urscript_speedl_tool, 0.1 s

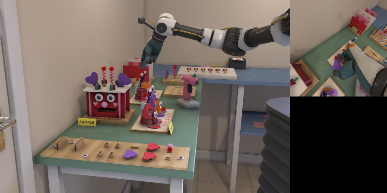R -9 246 1424, -31 88 -36, -23 29 93, 23, tips 15 20 125, 15 73 126, 7 44 72, -9 41 65, -21 39 58. Base. Camera 434, 0 27 96, 100 0 0

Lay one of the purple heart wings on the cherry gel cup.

speedl(in_tool([-0.111, 0.208, 0.068, -0.58, 0.08, 0.24]), a=5)
rq_move(199)
set_thumb([0.000, 0.000, 0.000])
set_index([0.000, 0.000, 0.000])
set_middle([0.000, 0.000, 0.000])
set_ring([0.000, 0.000, 0.000])
set_little([0.000, 0.000, 0.000])
set_base([0.000, 0.000, 0.00])
